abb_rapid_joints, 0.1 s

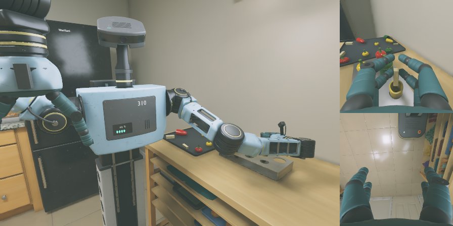R joints -11 133 39 107 -43 95 128, 382 -250 1219, 0 0 -100, 0 100 0, 112, tips 19 -66 131, 19 66 131, -19 66 131, -19 -66 131. L joints 64 5 85 61 37 89 7, 264 640 995, -90 40 -19, 40 92 0, 6, tips 19 12 131, 19 -11 131, -19 -12 132, -19 12 131. Torso joints 711. Base. Camera 717 -216 1330, -82 52 -23, 54 84 -1
T_ROB_R: MoveAbsJ [-11.2,133.4,38.8,106.6,-42.8,95.1,128.5], vmax, fine, tool0;
T_ROB_R: g_MoveTo 111.7;
T_ROB_R: Set_thumb [18.6,-65.8,131.2];
T_ROB_R: Set_index [18.6,65.7,131.2];
T_ROB_R: Set_middle [-18.6,65.7,131.2];
T_ROB_R: Set_ring [-18.6,-65.7,131.2];
T_ROB_L: MoveAbsJ [64.3,4.8,85.1,61.0,36.9,88.7,6.5], vmax, fine, tool0;
T_ROB_L: g_MoveTo 6.2;
T_ROB_L: Set_thumb [18.6,11.5,130.9];
T_ROB_L: Set_index [18.6,-10.8,131.1];
T_ROB_L: Set_middle [-18.6,-12.3,131.6];
T_ROB_L: Set_ring [-18.6,12.0,131.4];
Set_torso [710.9];
Set_base [0.0,0.0,0.0];

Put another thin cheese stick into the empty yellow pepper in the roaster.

T_ROB_L: MoveAbsJ [65.2,4.6,86.2,61.9,38.8,87.4,6.5], vmax, fine, tool0;
T_ROB_L: g_MoveTo 6.6;
T_ROB_L: Set_thumb [18.6,11.7,130.9];
T_ROB_L: Set_index [18.6,-11.1,131.2];
T_ROB_L: Set_middle [-18.6,-0.4,127.0];
T_ROB_L: Set_ring [-18.6,1.6,127.2];
